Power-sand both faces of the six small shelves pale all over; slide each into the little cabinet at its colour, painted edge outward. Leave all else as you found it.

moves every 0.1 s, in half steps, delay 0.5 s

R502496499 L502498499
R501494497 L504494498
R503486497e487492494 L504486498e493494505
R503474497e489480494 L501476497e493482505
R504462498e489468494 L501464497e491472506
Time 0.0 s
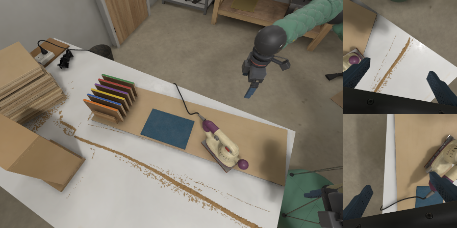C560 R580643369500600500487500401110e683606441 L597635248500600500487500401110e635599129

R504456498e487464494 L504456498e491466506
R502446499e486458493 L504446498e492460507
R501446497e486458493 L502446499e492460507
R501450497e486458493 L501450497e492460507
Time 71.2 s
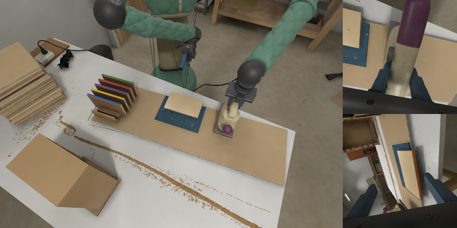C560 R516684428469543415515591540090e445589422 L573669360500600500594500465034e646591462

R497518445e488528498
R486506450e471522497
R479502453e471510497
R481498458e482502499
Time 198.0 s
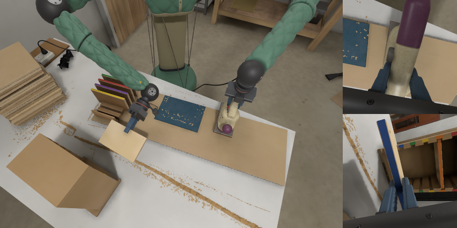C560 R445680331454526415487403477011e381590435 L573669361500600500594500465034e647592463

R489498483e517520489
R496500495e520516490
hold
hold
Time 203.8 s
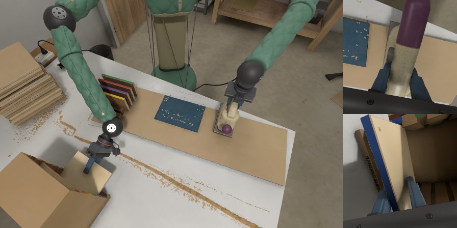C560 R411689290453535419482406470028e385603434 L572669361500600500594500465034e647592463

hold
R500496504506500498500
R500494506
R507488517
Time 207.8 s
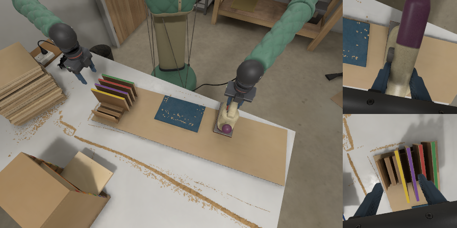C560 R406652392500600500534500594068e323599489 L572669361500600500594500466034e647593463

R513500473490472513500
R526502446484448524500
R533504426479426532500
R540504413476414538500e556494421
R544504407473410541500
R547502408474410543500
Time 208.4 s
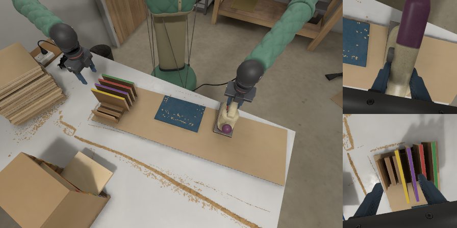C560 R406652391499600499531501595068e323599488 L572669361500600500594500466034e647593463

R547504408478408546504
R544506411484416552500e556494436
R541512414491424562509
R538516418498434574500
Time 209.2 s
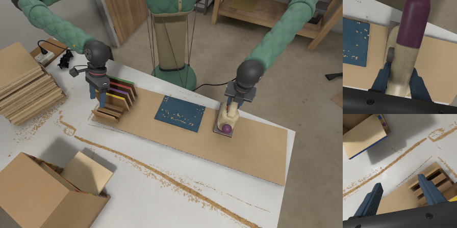C560 R422656354473583450418507557077e343596462 L572669361500600500594500466034e647592463

R538518424504450589503
R539530426504456585500
R537544427504462580500e622514440
R533562437504474568500
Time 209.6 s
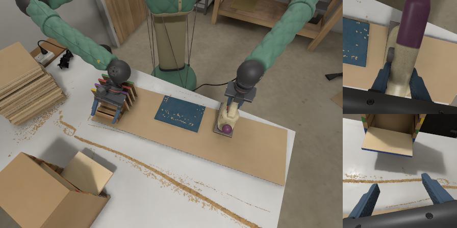C560 R430662336452561437415451517086e363591446 L572669360500600500594500466034e647593463

R528568448499484552500
R517550472499492530500
R506524489500496515500e529568491
R498504501
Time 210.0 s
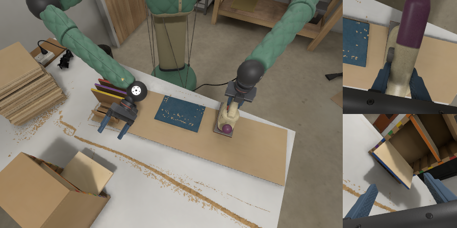C560 R438668319447531421459409492089e384590434 L573669361500600500594500466034e647593463

hold
hold
hold
hold
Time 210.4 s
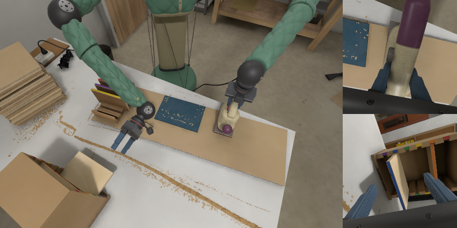C560 R444680309449514415492401488089e396598429 L573669360500600500594500465034e647592463

hold
R496496502
R494496500
hold
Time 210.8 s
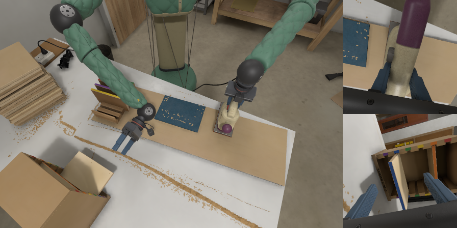C560 R444681310449514415493401488089e395600429 L573669361500600500594500466034e647592463

hold
hold
R487500501498502501496
R476504499496502502482
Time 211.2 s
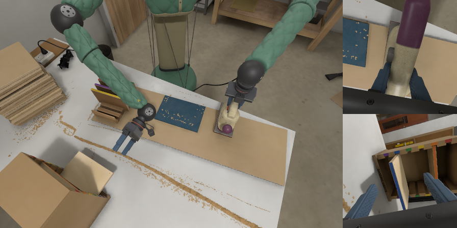C560 R444681309449514415493401488089e395600429 L573669361500600500594500466034e647592463

R457510494497504503500
R440514490495506504467
R428516488495506504500
R426516489495506504488
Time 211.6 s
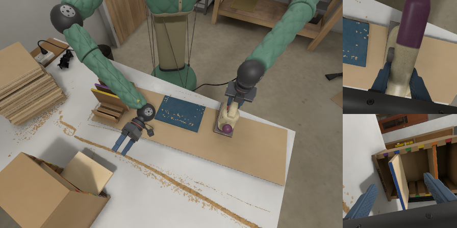C560 R442681309448513416493401489089e395600429 L573669361500600500594500466034e647592463

R430514487493506505500
R438514484493506505500e504562505
R451508481493504503500e512560502
R461502479493502503500e521550498
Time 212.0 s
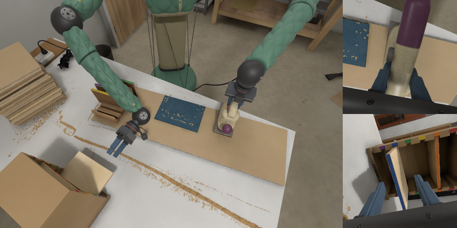C560 R432685307445510417495400492056e393604430 L573669361500600500594500466034e647592463

R473496476e533536491
R479496480495500504496
R488494487
R494496496498500501500
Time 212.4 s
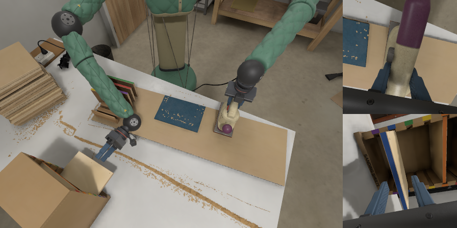C560 R419688303441504419498400497044e389611432 L573669361500600500594500466034e647592463

R498496501
hold
R499496503500500500472
hold
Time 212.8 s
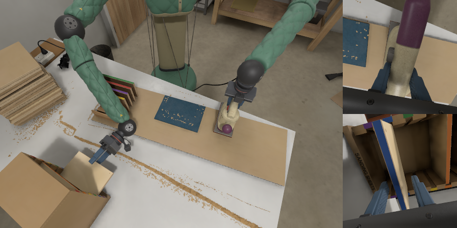C560 R414688298441500419500400500043e391613432 L573669361500600500594500466034e647592463

hold
hold
R499494503500500500487
hold
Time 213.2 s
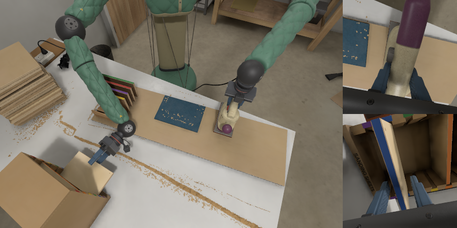C560 R414688298441500419500400500019e391613432 L573669361500600500594500466034e647592463

hold
hold
hold
R500494504
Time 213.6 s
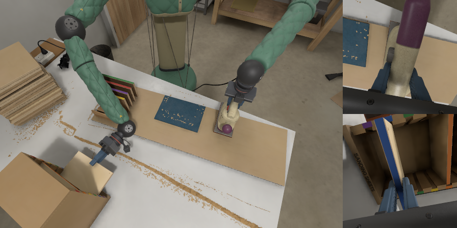C560 R414688298441500419500400500011e391613432 L573669361500600500594500466034e647592463

hold
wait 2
R498494501
R499494498498502501500
R498494494
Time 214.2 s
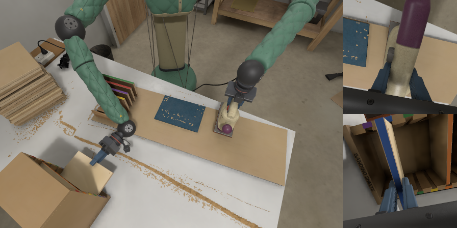C560 R414688298441500419500400500011e391613432 L573669361500600500594500466034e647592463

R497494493498504501500
R495494493
R497494493498502501500
R493492492498502501500
R493494494
R493494494
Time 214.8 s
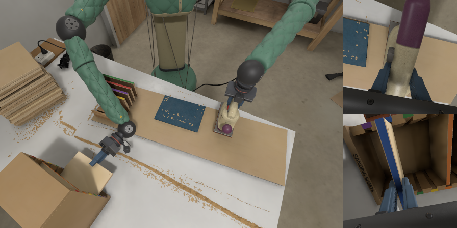C560 R414688297440500420500400500011e392613431 L573669361500600500594500466034e647592463

R493494492
R493494494
R496494495
R497494497
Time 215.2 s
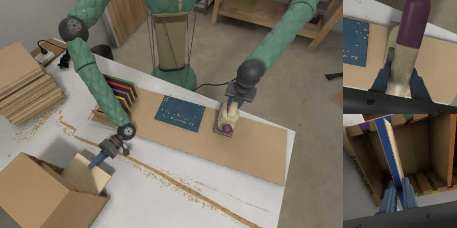C560 R413688294438500421500400500011e395615431 L573669361500600500594500466034e647592463

hold
hold
hold
R489494489
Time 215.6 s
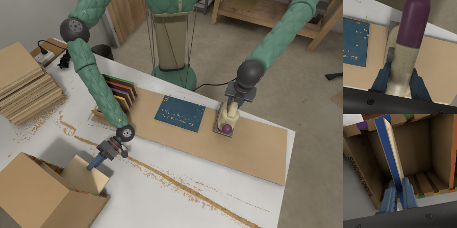C560 R412688292438500421500400500011e396616431 L573669361500600500594500466034e647592463

R481494473
R473494459
R469494454
R470492458
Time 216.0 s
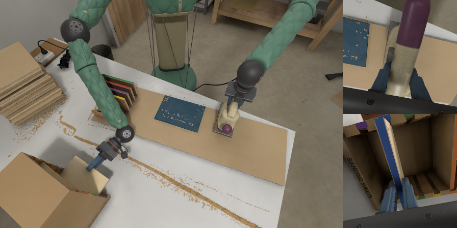C560 R411688292438500421500400500011e396616430 L573669361500600500594500466034e647592463

R476492467
R481492475
R487492484
R491490495
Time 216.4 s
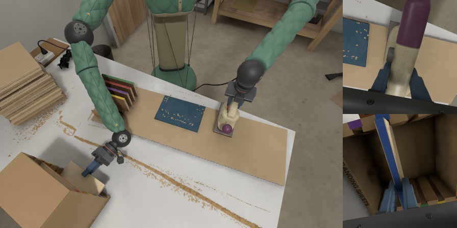C560 R406688283438500421500400500011e401620429 L573669361500600500594500466034e647592463

R494490500
hold
R497492503498500501515
hold
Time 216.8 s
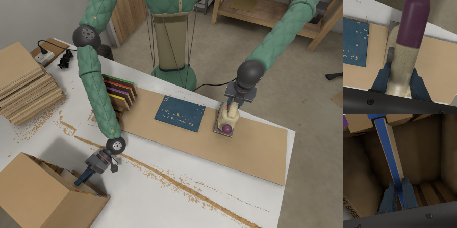C560 R402688277438500421500400500011e407624429 L573669361500600500594500466034e647592463

hold
hold
hold
hold
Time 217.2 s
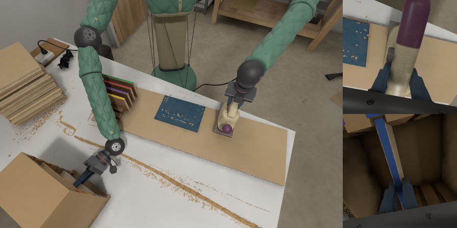C560 R402688276438500421500400500013e407624429 L573669361500600500594500466034e647592463

hold
hold
hold
R507494517
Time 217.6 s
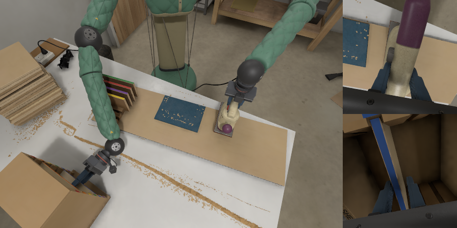C560 R402687276438499421500400501026e407624429 L573669361500600500594500466034e647592463

R518494529
R531492546500498496500
R541486559499496487503e474478506
R539472570499494466500e442462513
R537456580497492445512e414448526
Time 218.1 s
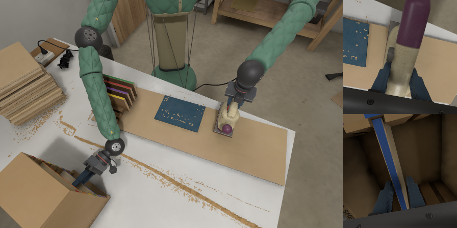C560 R402687276438499421500400501026e406624429 L573669361500600500594500466034e647592463

R517452596494504427500
R501460610495524413510
R489466617497538406500
R489466621497544402510
